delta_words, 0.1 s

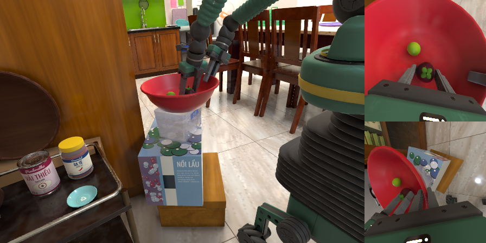R 99 268 942, -43 86 -26, 74 50 45, 15. L 5 294 855, -21 94 27, 80 0 60, 57. Base. Camera 920, -3 45 89, 100 7 0

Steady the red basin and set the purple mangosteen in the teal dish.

R right 0 tipaway 0 close 6 L left 3 up 29 near 3 tipaway 0 close 6 B500500500
